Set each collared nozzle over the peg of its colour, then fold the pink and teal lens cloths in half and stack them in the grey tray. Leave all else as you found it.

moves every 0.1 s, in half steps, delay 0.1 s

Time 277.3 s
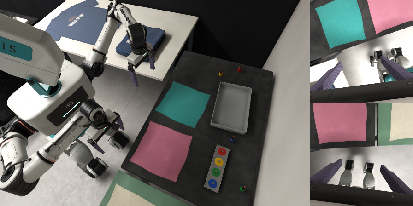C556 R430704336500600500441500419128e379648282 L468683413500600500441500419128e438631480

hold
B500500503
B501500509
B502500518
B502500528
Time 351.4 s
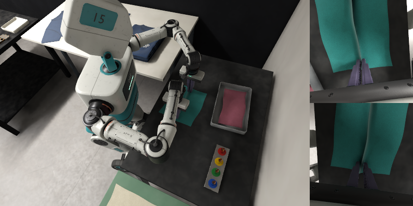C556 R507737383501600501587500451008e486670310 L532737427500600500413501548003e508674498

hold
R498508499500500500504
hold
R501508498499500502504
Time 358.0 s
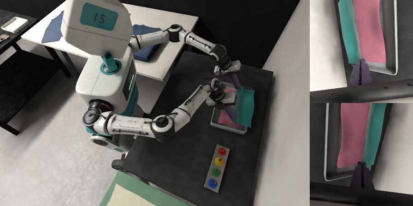C556 R579724370552584481579445471003e492664328 L596724418552584481422555529003e512675487

R468540511507500516500 L468540514506500517500
R471540510504500516500 L470538512506500517500
R473534510505500515500 L472536511505500515500
R483520506504500509500 L484522507504500509500
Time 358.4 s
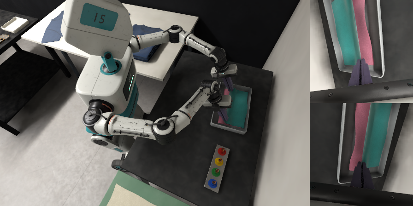C556 R572732372542590485584456469003e492668328 L589732421541590484415544531003e512677487

hold
hold
hold
R500500500498500499513 L500500500501500498513
hold
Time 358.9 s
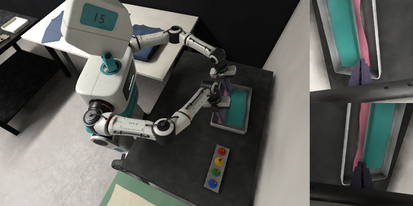C556 R571733373540590486585457469003e492669328 L589733421539591485415542531003e512677487

hold
hold
R500500500
hold
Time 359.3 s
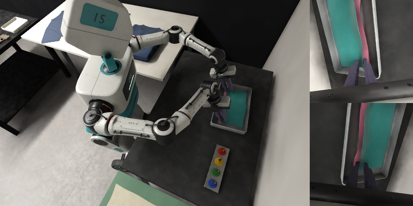C556 R571733373541590485585457469016e492668328 L589733421540590485415543531016e512677487

R499496502 L497496501
R490478506 L489476503
R478456510 L480456507
R475448511499502502500 L474450508
R479452508 L476456509502500501500
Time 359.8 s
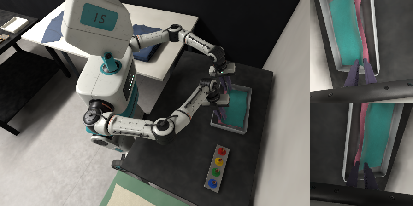C556 R567725374540590485585457469016e492664327 L585725422540590485415543531016e511674490

R487474506 L487474506
R495492501 L496492500
hold
hold
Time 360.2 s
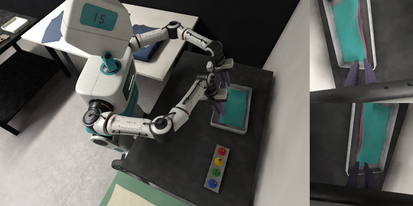C556 R566722375540590485585457469016e491663327 L583722423540591486415542531016e511672491

hold
hold
R473484502502500504540e493484489 L477484514502500504540e494484518
R444466508505500508540e487472478 L451468531502500508540e486476536
R424454511506500510540 L433454542503500511540
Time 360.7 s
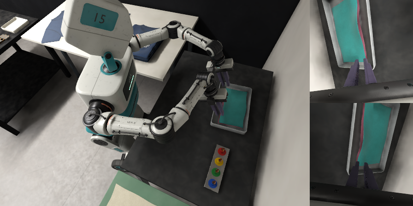C556 R562720375538591486586459468016e490659325 L580719425538592487414540532016e509670495

R415452510503500514540 L427452548505500512540
R411448510505498515540 L426450549505500515540
R411448512505500515535 L425450548503500514529
R422456510505500512500e485472486 L433456542505498512500
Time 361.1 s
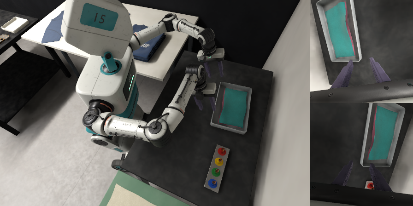C556 R540707378529595490589470467056e486654319 L561707436529595489411531533083e504665505

R439466508503500511500 L448466532503498511500
R466482503 L471482518502500508500
L491494507
hold
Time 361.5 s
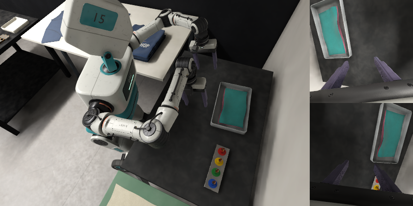C556 R532702379525597491591474467085e485651318 L554702441525596491409526533085e501663508

R500500500
hold
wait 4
R500498500
hold
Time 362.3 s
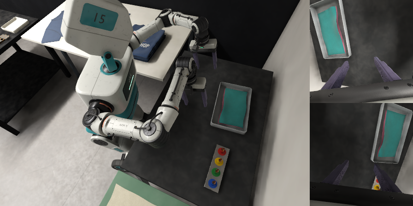C556 R532702379524597491591474467085e485651318 L554702441524597491409526533085e502663507

hold
hold
hold
hold
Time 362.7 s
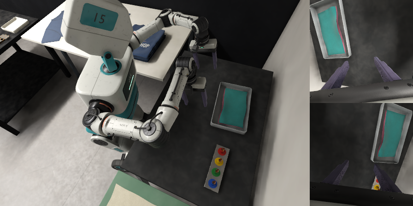C556 R532702379524597491591474467085e485651318 L554702441524597491409526533085e502663507

hold
hold
hold
hold
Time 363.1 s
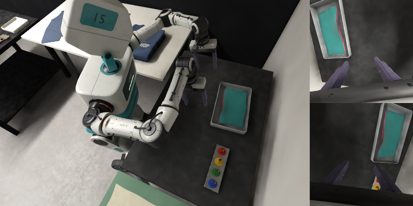C556 R532702379524597491591474467085e485651318 L554702441524597491409526533085e502663507

done
